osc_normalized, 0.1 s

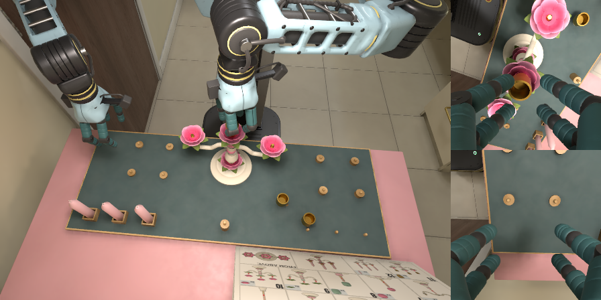R 446 -326 142, 0 0 -100, 100 4 0, 58, tips 19 -37 131, 19 37 131, -19 37 131, -19 -37 131. L 463 -19 241, 0 0 -100, 93 38 0, 25, tips 18 22 131, 19 -20 131, -19 -20 131, -19 20 131. Base. Camera 783 -6 696, -48 -5 -87, -9 100 -1

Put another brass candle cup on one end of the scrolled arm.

[0.000, 0.000, 0.000, 0.000, 0.000, 0.000, -0.05, 0.000, 0.000, 0.000, 0.000, 0.000, 0.000, 0.000, 0.000, 0.000, 0.000, 0.000, 0.000, 0.095, 0.062, 0.014, -0.001, 0.001, 0.110, 0.71, 0.000, -0.008, -0.003, 0.000, 0.000, 0.000, 0.000, 0.008, -0.003, 0.000, 0.000, 0.000, 0.000, 0.000, 0.000]
